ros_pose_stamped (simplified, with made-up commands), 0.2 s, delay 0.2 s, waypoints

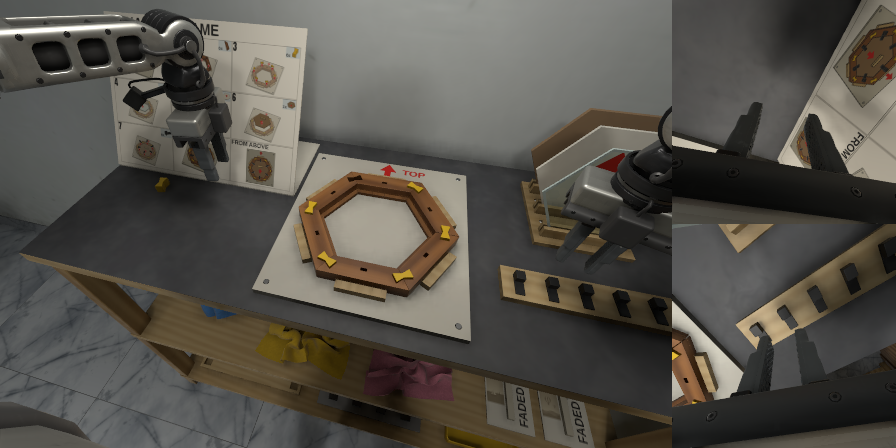R 441 -240 95, 1 0 -100, -34 -94 0, 24. L 513 346 88, 0 0 -100, 99 16 0, 46. Base. Camera 116 19 444, 65 16 -74, 25 -97 0
right_pose: {position: {x: 0.4408, y: -0.2398, z: 0.0954}, orientation: {x: -0.985, y: 0.173, z: -0.003, w: 0.000}}
right_gripper: {position: 0.0245}
left_pose: {position: {x: 0.5133, y: 0.3460, z: 0.0882}, orientation: {x: 0.649, y: 0.761, z: 0.000, w: 0.001}}
left_gripper: {position: 0.0458}
base: {forward: 0.0000, left: 0.0000, turn_left: 0.000}

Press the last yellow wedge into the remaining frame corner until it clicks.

right_pose: {position: {x: 0.4408, y: -0.2399, z: 0.0951}, orientation: {x: -0.984, y: 0.176, z: -0.001, w: 0.001}}
left_pose: {position: {x: 0.5118, y: 0.4416, z: 0.0771}, orientation: {x: 0.642, y: 0.766, z: 0.000, w: 0.001}}
base: {forward: 0.0000, left: 0.0001, turn_left: 0.000}
